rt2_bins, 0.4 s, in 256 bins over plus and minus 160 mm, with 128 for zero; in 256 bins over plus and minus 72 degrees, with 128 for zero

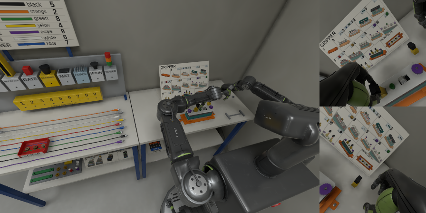R 557 -315 141, -1 -2 -100, 100 8 -1, 22, tips 15 21 124, 15 73 125, 6 44 74, -10 40 66, -22 39 59. L 522 -97 137, 0 2 -100, -100 1 0, 11, tips 17 -28 124, 15 -63 126, 7 -45 62, -10 -43 55, -22 -42 51. Base. Camera -38 390 815, 65 -24 -72, -28 -96 7

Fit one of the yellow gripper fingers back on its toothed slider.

0 169 153 96 127 128 120 197 128 128 128 128 128 128 128 128 128 128 128 128 128 128 128 128 129 128 128 128 128 216 127 140 131 126 116 131 128 128 128 128 128 128 128 128 128 128 128 128
